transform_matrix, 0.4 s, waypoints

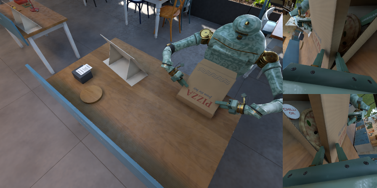R 617 -134 92, 0 86 -51, 35 48 81, 36. L 620 120 91, -1 -86 -51, -33 49 -81, 36. Base. Camera 1366 47 924, -47 -37 -80, -63 78 0
right matrix: -0.937 0.348 -0.002 0.617 0.175 0.476 0.862 -0.134 0.301 0.808 -0.507 0.092; gripper: 0.036
left matrix: -0.945 -0.326 -0.013 0.620 -0.156 0.486 -0.860 0.120 0.287 -0.811 -0.510 0.091; gripper: 0.036
base: 0.000 0.000 0.000

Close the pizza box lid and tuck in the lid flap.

right matrix: -0.938 0.348 -0.004 0.608 0.171 0.472 0.865 -0.136 0.303 0.810 -0.502 0.092
left matrix: -0.945 -0.328 -0.014 0.610 -0.156 0.487 -0.860 0.125 0.289 -0.810 -0.511 0.089; gripper: 0.035
